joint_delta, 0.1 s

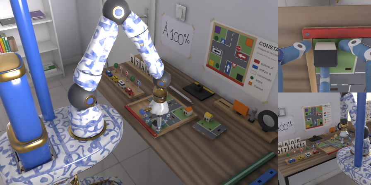R joints -10 24 -30 134 24 28 -99, 360 -93 35, -4 0 -100, 51 86 -2, 49, tips 0 -33 147, 30 17 147, -26 16 147. Torso joints 486. Base. Camera -178 -778 827, 44 69 -57, 84 -54 0

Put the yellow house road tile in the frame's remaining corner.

R492490491500490509509504t500497500i501500500m496502500 B500500500
